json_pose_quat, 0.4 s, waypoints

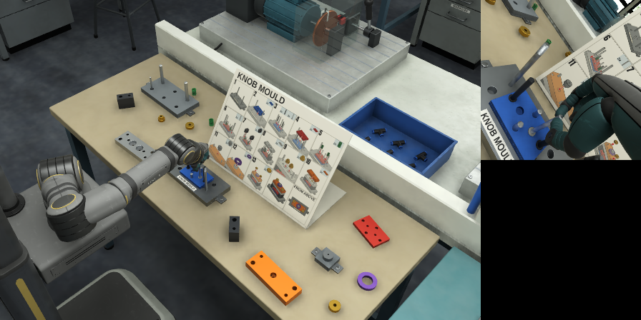R 401 -165 77, 6 4 -100, 94 34 7, 0, tips 14 30 91, 16 45 92, 6 35 58. Base. Camera -239 -983 1151, 49 50 -71, 72 -70 0
{"arm": {"position": [0.401, -0.165, 0.077], "rotation": [0.013, 0.573, 0.819, 0.036], "gripper": 0.000, "thumb": [0.014, 0.030, 0.091], "index": [0.016, 0.045, 0.092], "middle": [0.006, 0.035, 0.058]}, "base": [0.000, 0.000, 0.000]}

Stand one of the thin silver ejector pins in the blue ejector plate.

{"arm": {"gripper": 0.004, "thumb": [0.014, 0.024, 0.091], "index": [0.015, 0.051, 0.092]}}
